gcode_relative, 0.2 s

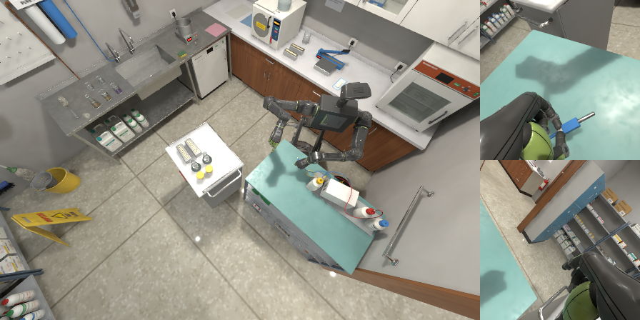R 460 -434 339, 24 -15 -96, 97 -5 25, 71, tips 15 -12 123, 16 105 124, 6 43 74, -10 40 66, -21 39 60. L 425 -169 79, -33 15 -93, -51 81 30, 0, tips 17 -37 106, 19 -53 108, 6 -45 63, -11 -43 56, -22 -42 51. Base. Camera 1135 -528 1513, -39 -9 -91, -24 97 1

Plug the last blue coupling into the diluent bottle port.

T1 G91 G1 X0.0 Y0.0 Z0.0 A0.0 B0.0 C0.0 S70.9
T2 G91 G1 X0.3 Y9.4 Z5.0 A2.2 B2.1 C-7.6 S0.0
